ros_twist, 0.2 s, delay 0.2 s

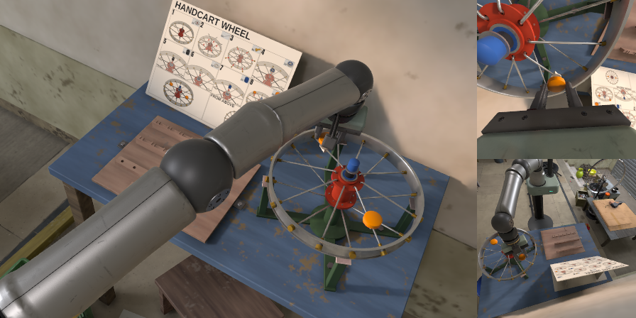R 801 -211 184, 33 9 -94, -26 97 0, 35. Camera 37 -334 916, 61 26 -75, 48 -87 9

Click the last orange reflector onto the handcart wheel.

twist: {linear: {x: -0.004, y: 0.002, z: -0.018}, angular: {x: 0.00, y: 0.00, z: 0.00}}
gripper: {position: 0.000}
